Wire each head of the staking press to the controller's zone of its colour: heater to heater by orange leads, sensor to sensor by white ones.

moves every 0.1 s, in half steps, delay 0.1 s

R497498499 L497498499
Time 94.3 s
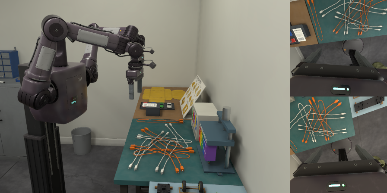C517 R486587523500600500471500404110e407507490 L487582614500600500471500404110e416517640

R497496499 L497496499
R497488497e504490501 L497488499e504488499
R497478497e504478501 L497476497e504478501
R496468499e505468502 L495466498e504468501
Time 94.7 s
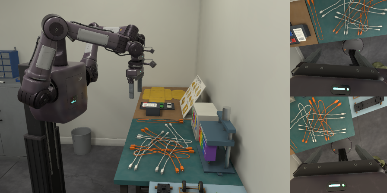C517 R487585523500600500471500404110e407507490 L487581614500600500471500404110e416516640

R496460499e503464503 L496458499e504460499
R497450499e501460504 L497450499e502454495
R497448497e501460504 L497450499e504454492
R497452497e501460504 L497452497e504456494
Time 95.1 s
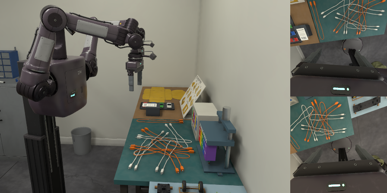C517 R486575523500600500471500404110e407496490 L487570614500600500471500404110e415505639

R497456499e503462503 L497456497e504458499
R497462499e507462502 L497460499e504460501
R497462499e506462500 L497460499e504460501
R497458499e504460501 L497458499e504458499
